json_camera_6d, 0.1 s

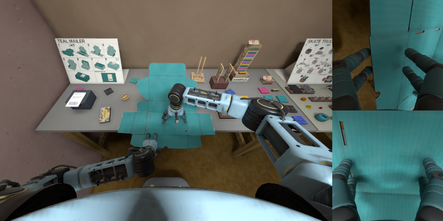R 49 54 666, 0 58 81, -100 4 -3, 112, tips 19 -67 131, 19 66 131, -19 66 131, -19 -66 131. L -71 173 590, 1 0 100, 1 -100 0, 55, tips 19 36 131, 19 -35 131, -19 -35 131, -19 36 131. Base. Head 0 54. Camera 1407, 0 -58 -81
{"right": {"position": [0.049, 0.054, 0.666], "rotation": [0.053, 0.811, -0.583, -0.999, 0.042, -0.031], "gripper": 0.112, "thumb": [0.019, -0.067, 0.131], "index": [0.019, 0.066, 0.131], "middle": [-0.019, 0.066, 0.131], "ring": [-0.019, -0.066, 0.131]}, "left": {"position": [-0.071, 0.173, 0.590], "rotation": [-1.000, -0.014, 0.011, 0.014, -1.000, -0.005], "gripper": 0.055, "thumb": [0.019, 0.036, 0.131], "index": [0.019, -0.035, 0.131], "middle": [-0.019, -0.035, 0.131], "ring": [-0.019, 0.036, 0.131]}, "base": [0.000, 0.000, 0.000], "head": [-0.001, 0.949]}

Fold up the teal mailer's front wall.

{"right": {"position": [0.050, 0.057, 0.674], "rotation": [0.052, 0.810, -0.584, -0.999, 0.044, -0.029], "gripper": 0.102, "thumb": [0.018, -0.065, 0.132], "index": [0.019, 0.064, 0.132], "middle": [-0.019, 0.065, 0.132], "ring": [-0.019, -0.066, 0.131]}, "left": {"position": [-0.075, 0.156, 0.572], "rotation": [-1.000, -0.016, 0.010, 0.017, -0.995, 0.098], "gripper": 0.055, "thumb": [0.019, 0.036, 0.131], "index": [0.019, -0.036, 0.131], "middle": [-0.019, -0.035, 0.131], "ring": [-0.019, 0.035, 0.130]}, "base": [0.000, 0.000, 0.000], "head": [-0.002, 0.949]}
